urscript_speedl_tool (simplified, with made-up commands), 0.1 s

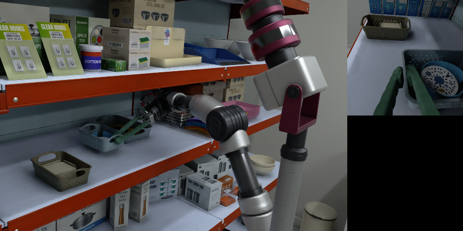R -171 409 1140, -66 47 -58, -74 -29 61, 1. Camera 1691, 2 26 97, 100 -8 0

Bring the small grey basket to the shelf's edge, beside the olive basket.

speedl(in_tool([0.064, -0.214, 0.000, 0.00, 0.00, 0.00]), a=5)
rq_move(255)
